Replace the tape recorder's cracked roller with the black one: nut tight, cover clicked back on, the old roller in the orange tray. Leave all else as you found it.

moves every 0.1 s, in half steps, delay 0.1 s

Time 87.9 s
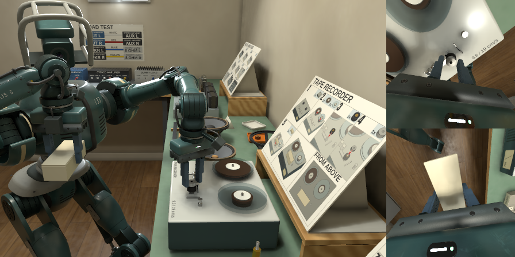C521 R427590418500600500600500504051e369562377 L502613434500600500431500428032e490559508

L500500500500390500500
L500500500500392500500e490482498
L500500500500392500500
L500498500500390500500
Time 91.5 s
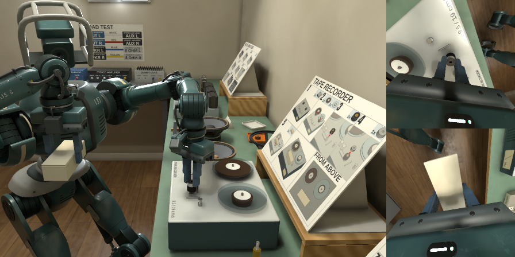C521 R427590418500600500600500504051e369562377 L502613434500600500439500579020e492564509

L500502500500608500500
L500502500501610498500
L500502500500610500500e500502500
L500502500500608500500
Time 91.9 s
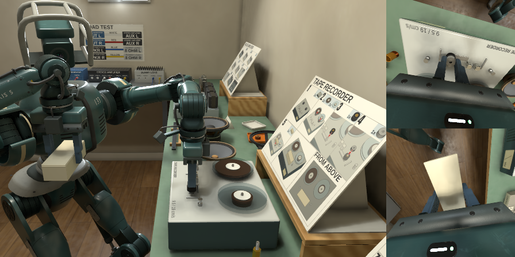C521 R427590418500600500600500504051e369562377 L502613434500600500518500598020e493566509

L500502500500608500500
L500502500500606500500
L500502500500586500500
L500502500500562500500
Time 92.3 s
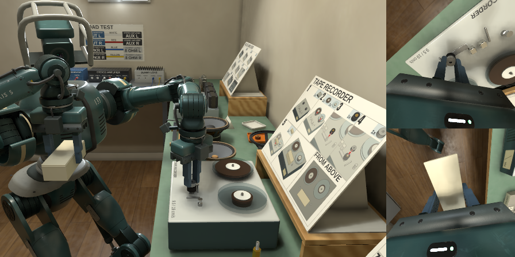C521 R427590418500600500600500504051e369562377 L502613434500600500580500560020e493567508

L500502500500534500500
hold
hold
L500502500500500500512
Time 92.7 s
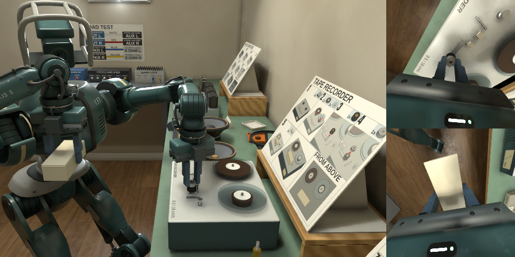C521 R427590418500600500600500504051e369562377 L502613434500600500588500547020e493568508

hold
hold
hold
L502498501500492500500
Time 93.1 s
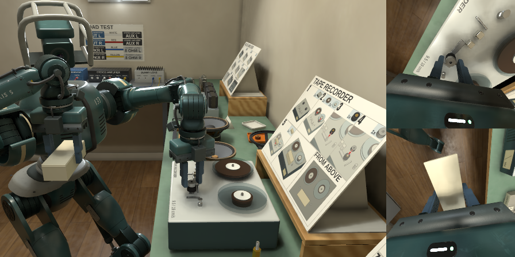C521 R427590418500600500600500504051e369562377 L502614434500600500588500547032e493568508

L502498501500454500500
L500500500500412500500
L498500499500394500500
L500500500500392500500
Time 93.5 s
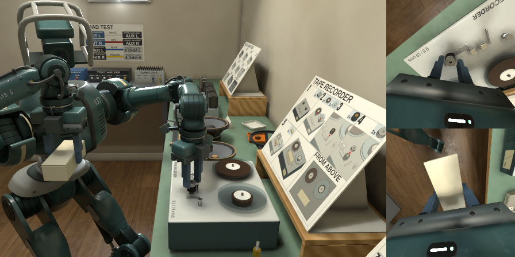C521 R427590418500600500600500504051e369562377 L502614434500600500551500586032e493567508

L500500500500390500500
L500500500500390500500e496484500
L500500500500392500500
L500498500500392500500
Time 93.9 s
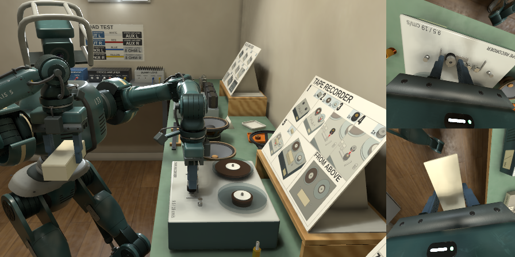C521 R427590418500600500600500504051e369562377 L502614434501600500470500596032e492564509

L500500500500390500500
L500500500500390500500
L498500499500390500500
L500500500500390500500
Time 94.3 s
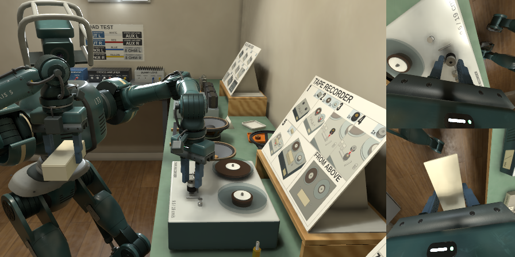C521 R427590418500600500600500504051e369562377 L502614434500600500409500542032e492563508

L500500500498392499500
L500500500498392499500
L500500500500390500500e492484499
L500500500499390502500
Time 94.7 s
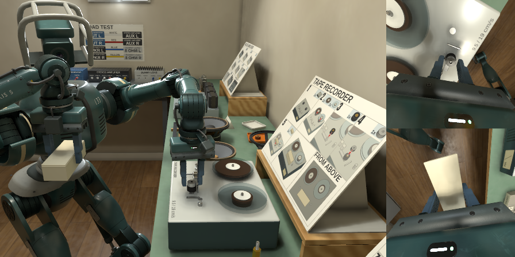C521 R427590418500600500600500504051e369562377 L502614434501600500408500461032e491560509

L500498500500390500500
L500500500500390500500
L500500500500392500500
L500500500499392502500
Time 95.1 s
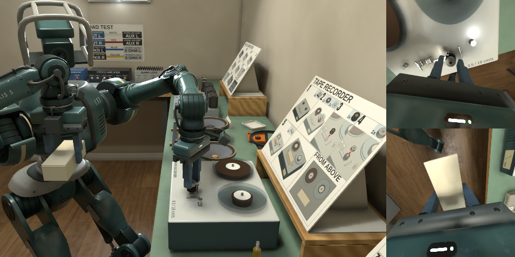C521 R427590418500600500600500504051e369562377 L502614434501600500467500406032e489557509

L500500500499390502500
L500498500500390500500e486478496
L500500500502392501500
L498500499500390500500
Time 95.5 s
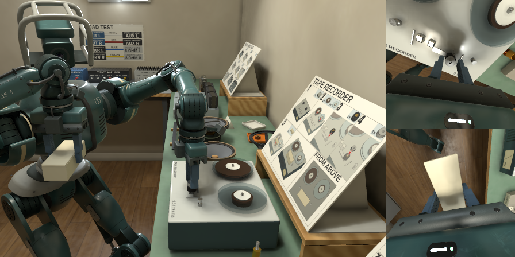C521 R427590418500600500600500504051e369562377 L502614434500600500547500412032e487554508

L500500500500390500500
L500500500499400502500
L500500500500438500500
L500500500500478500500
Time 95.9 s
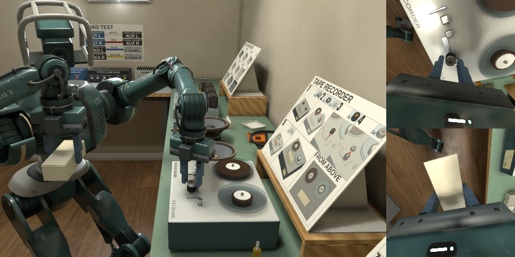C521 R427590418500600500600500504051e369562377 L502614434501600500592499462032e485551507

hold
L500500500500500500468
hold
hold
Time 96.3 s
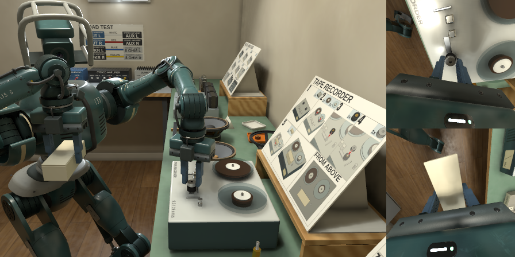C521 R427590418500600500600500504051e369562377 L502614434500600500593499464021e485551507

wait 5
L502500501
hold
hold
L502500501500524500500
L502500501500552500500
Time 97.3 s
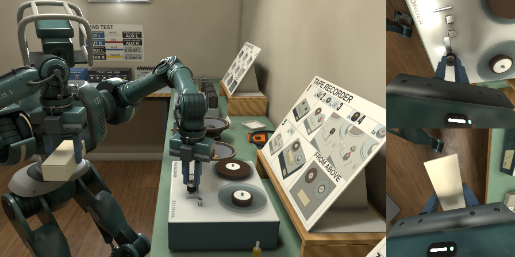C521 R427590417500600500600500504051e369562377 L502614434500600500590500457020e485552507

L502500501500578500500
L502500501500598500500
L502500501500608500500
L502500501500608500500
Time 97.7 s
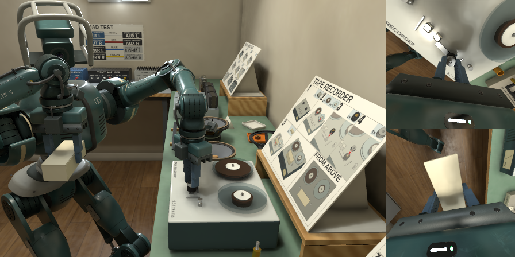C521 R427590418500600500600500504051e369562377 L502614434500600500541500409020e488555508

L502500501501610498500
L503500499498610499500
L503500499500608500500e504508502
L503500499498608499500
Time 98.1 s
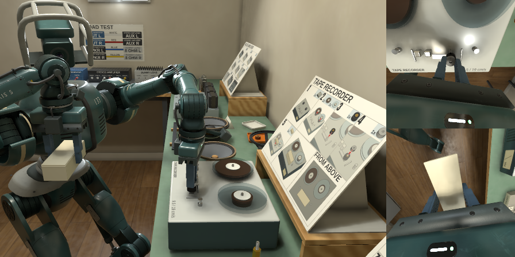C521 R427590418500600500600500504051e369562377 L502614434500600500461500408020e489558508

L503500499498610499500
L503500499499610497500
L503500499498610499500
L503500499500610500500
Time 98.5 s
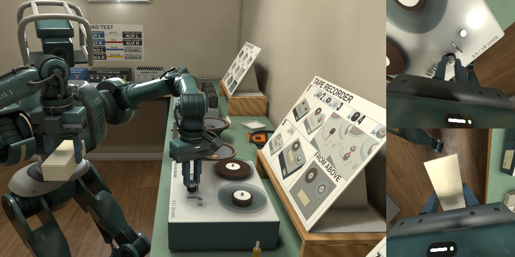C521 R427590418500600500600500504051e369562377 L502614434500600500405500468020e491560509

L503500499498610499500
L503500499498610499500
L503500499500608500500
L503500499500604500500
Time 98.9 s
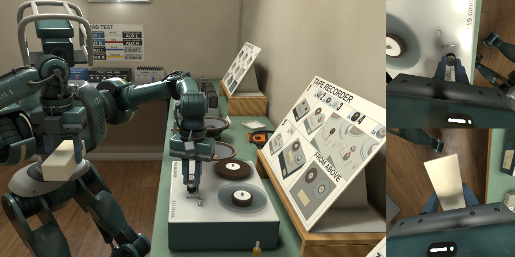C521 R427590418500600500600500504051e369562377 L502614434500600500412500548020e492563509

L503500499498588499500
L503500499498566499500e501500503
L502500501498550499500
L502500501501542498500
